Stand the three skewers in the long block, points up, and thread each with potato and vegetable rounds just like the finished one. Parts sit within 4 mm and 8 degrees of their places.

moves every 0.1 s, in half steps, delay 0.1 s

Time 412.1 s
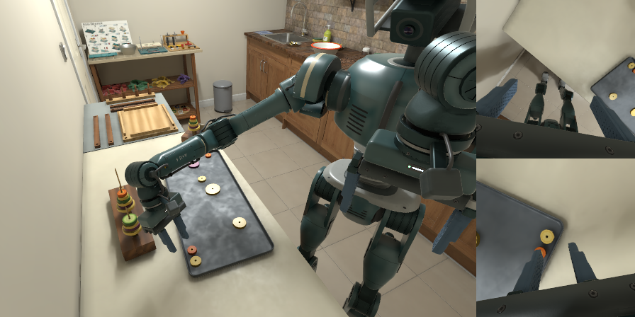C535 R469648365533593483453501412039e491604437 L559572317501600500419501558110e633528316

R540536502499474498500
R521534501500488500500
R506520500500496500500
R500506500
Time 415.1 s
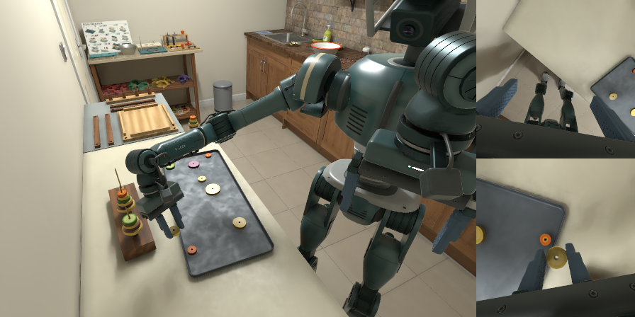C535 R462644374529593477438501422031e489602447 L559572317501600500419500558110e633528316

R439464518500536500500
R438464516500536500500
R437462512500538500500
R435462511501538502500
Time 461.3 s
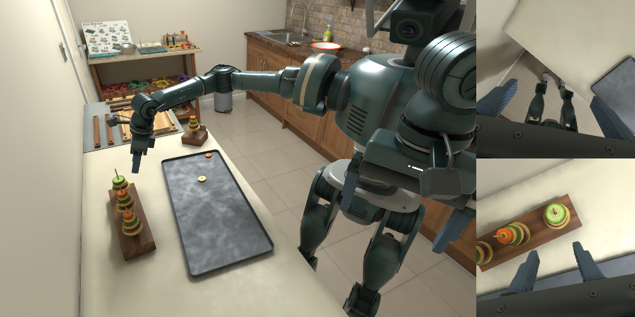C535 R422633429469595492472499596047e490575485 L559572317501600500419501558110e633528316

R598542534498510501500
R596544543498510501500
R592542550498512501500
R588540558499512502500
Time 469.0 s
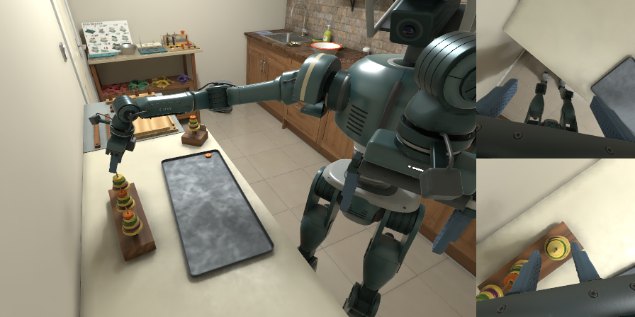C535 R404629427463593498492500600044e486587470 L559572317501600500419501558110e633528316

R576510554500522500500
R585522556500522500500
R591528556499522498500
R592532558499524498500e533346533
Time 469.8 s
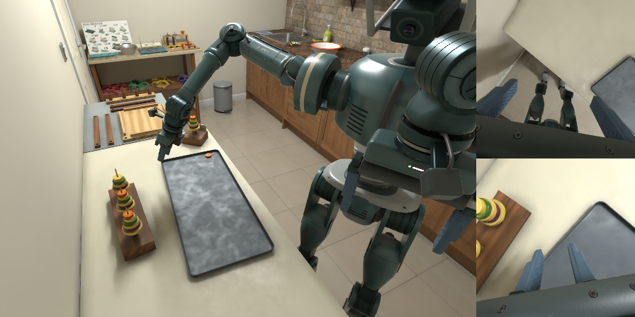C535 R439638453464593510526500597036e499545494 L559572317501600500419501558110e633528316

R569530581499524498500
R564530586499524498500
R559530592502524499500
R554530593502524499500
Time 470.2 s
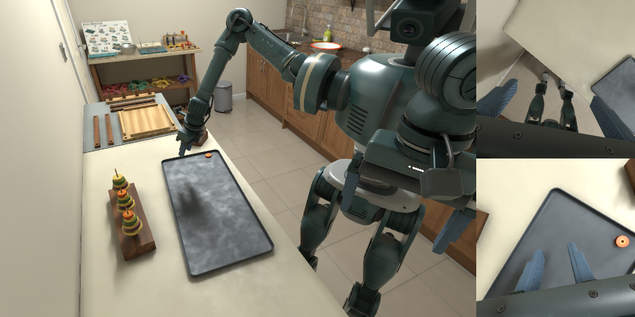C535 R454644471467593515542500591036e505534495 L559572317501600500419501558110e633528316

R552530594500524500500
R551530592500524500500
R550528588500522500500
R543528578499520498500
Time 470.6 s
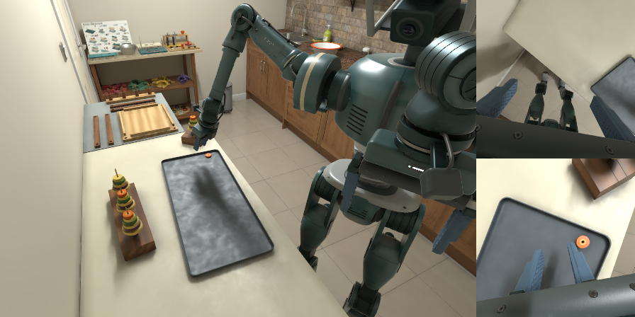C535 R465650491470593521557500582036e510531498 L559572317501600500419500558110e633528316

R530530552
R515530525502506499500
R504520507
hold
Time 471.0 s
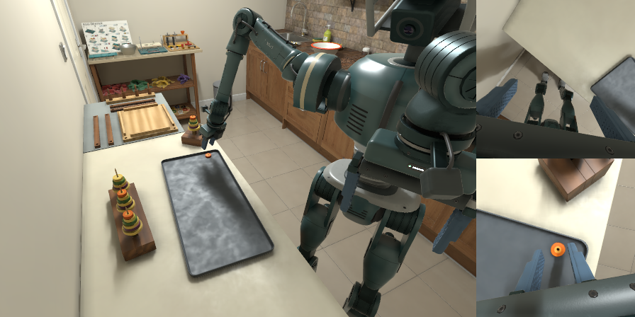C535 R470656500472593524564499577036e511534501 L559572317501600500419500558110e633528316

hold
hold
R500512500
R500524500
R499540498
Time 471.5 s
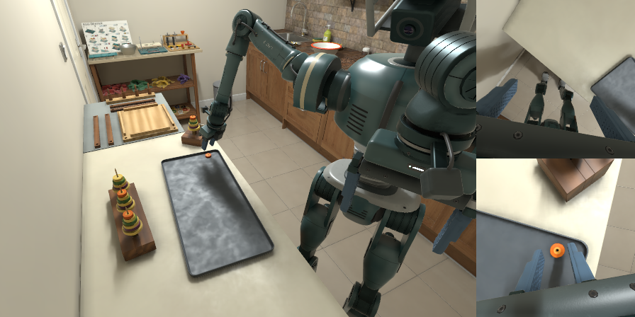C535 R470657500472593524564499577036e510536501 L559572317501600500419500558110e633528316

R501548498500500500497
R502542499
R500528500500500500497
hold
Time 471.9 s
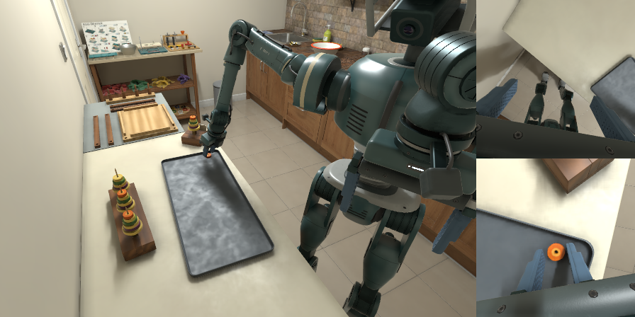C535 R471666500472593524564499577033e507544502 L559572317501600500419501558110e633528316

R500504500500500500497
hold
R500500500500500500497
hold
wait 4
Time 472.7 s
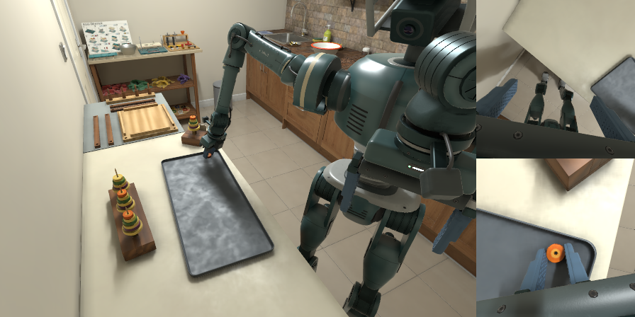C535 R470667500472593524564499577027e506545502 L559572317501600500419501558110e633528316

hold
R501482502
R500464500e511466495
R489444490
R474436480503502503500
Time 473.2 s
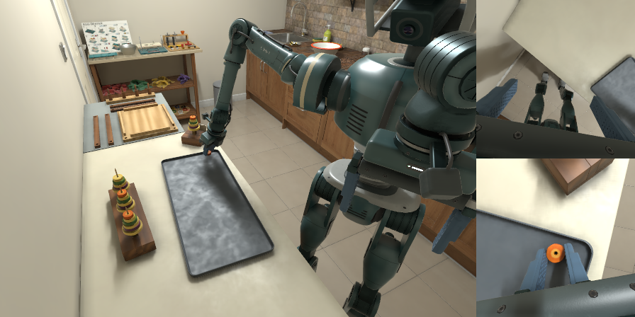C535 R470662500472593524564499577027e508542502 L559572317501600500419501558110e633528316

R450448459506504509500
R428466440509506512500
R415480427512508515500
R412482424515508517500
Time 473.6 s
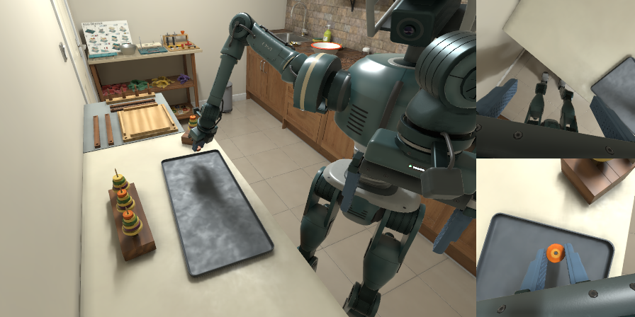C535 R458652490467590530566499575027e508538500 L559572317501600500419501558110e633528316

R416482423512506513500
R417478423509504510500
R423472421503498503500
R426464416497494497500
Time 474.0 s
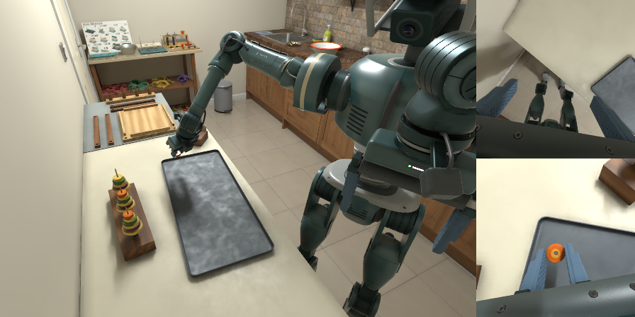C535 R440649473461584538569499572027e500552497 L559572317501600500419501558110e633528316

R434456416489488489500
R441450416483482482500
R451458432485484483500
R461470448491488490500
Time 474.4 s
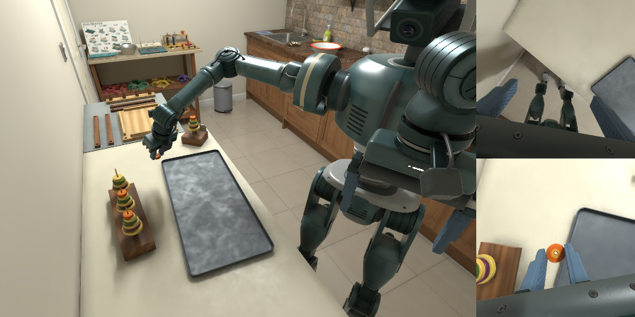C535 R427639456466590527562499579027e495563493 L559572317501600500419501558110e633528316

R467476455494490493500
R468476459497492495500
R468478459497494497500
R464480458498496499500
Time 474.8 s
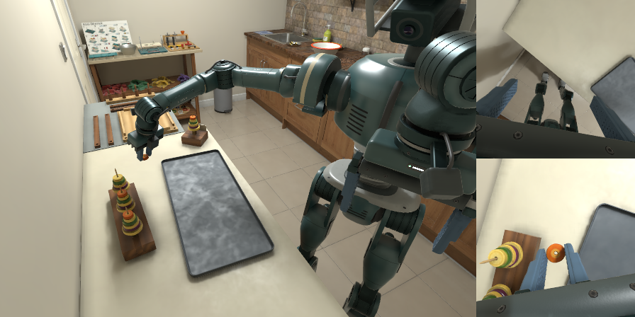C535 R420634446470593522556499583027e491572487 L559572317501600500419501558110e633528316

R462480458500496500500
R461480454500496500500
R453478446501496502500
R446476436
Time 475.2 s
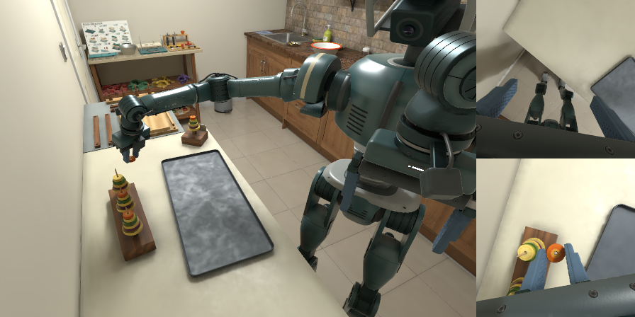C535 R411629437470593520554499584027e487580476 L559572317501600500419501558110e633528316

R454486442503498503500
R470498458
R485504481501498502500
hold
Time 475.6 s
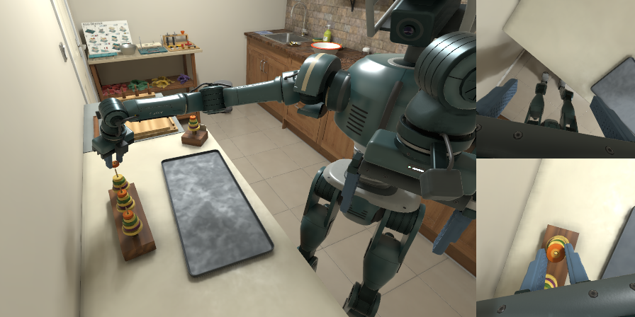C535 R403627426468593521553499585027e483583457 L559572317501600500419501558110e633528316

hold
hold
R500508500
R498516501
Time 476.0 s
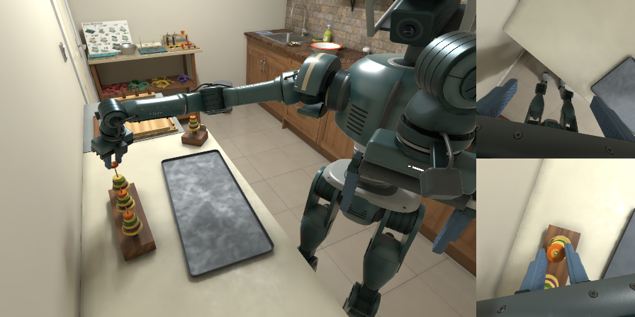C535 R403627426468592520552499585027e483583456 L559572317501600500419501558110e633528316

R498522501
R500526500
R502534499
R500538500
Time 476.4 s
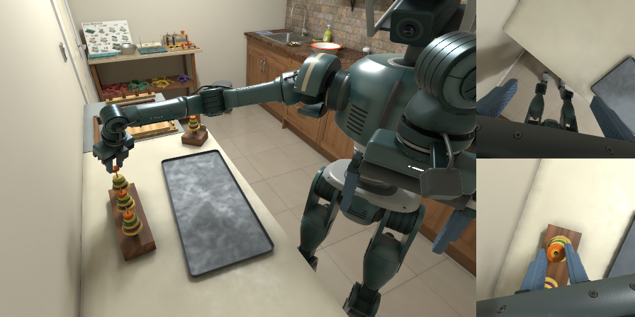C535 R403632426468593520552499585027e483584456 L559572317501600500419501558110e633528316

R500534500
R500522500500500500513
hold
R500502500
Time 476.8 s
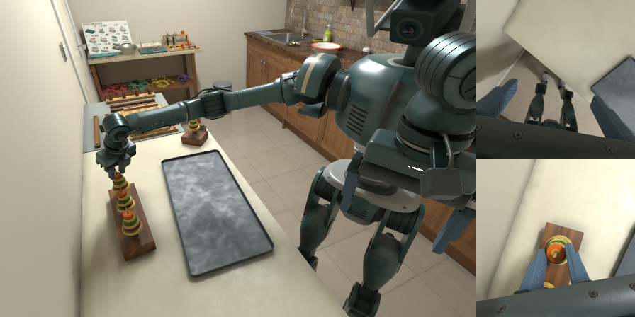C535 R403638426468593520552499585033e484587456 L559572317501600500419501558110e633528316

hold
hold
hold
R500486500
R500468500500500500540
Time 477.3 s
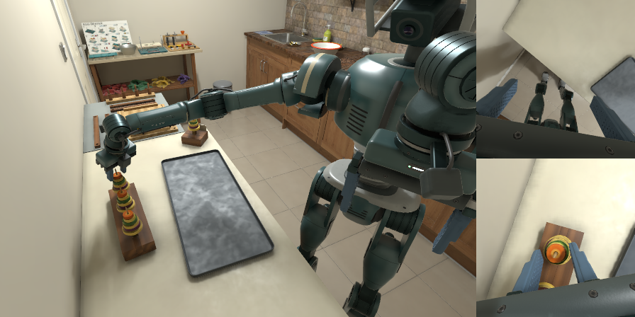C535 R403638426468593520552499585040e484587456 L559572317501600500419501558110e633528316

R500442500500500500540
R500420500500500500540
R500408500500500500540
R500412500500500500538
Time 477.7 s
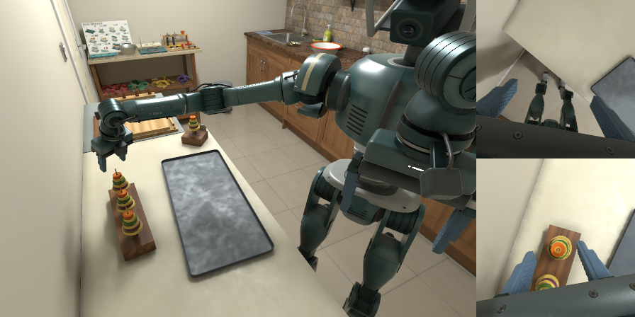C535 R403625426468592520552500585066e483583456 L559572317501600500419501558110e633528316

R500432500
R500458500
R500480500
hold
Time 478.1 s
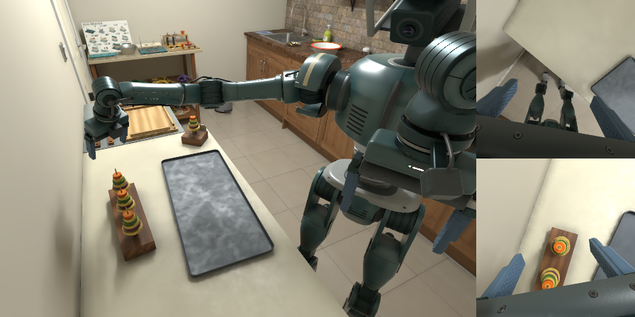C535 R403612426468592520552500585100e482577455 L559572317501600500419501558110e633528316

hold
hold
hold
hold
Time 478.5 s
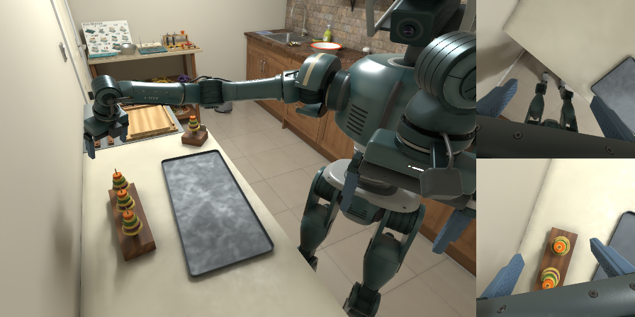C535 R403612426468592520552499585100e482577455 L559572317501600500419501558110e633528316

hold
hold
hold
hold
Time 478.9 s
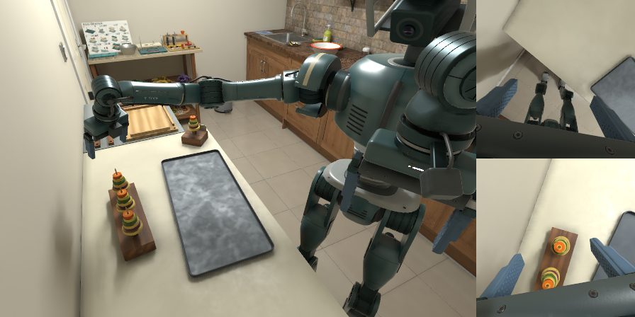C535 R403612426468592520552499585100e482577455 L559572317501600500419501558110e633528316

done
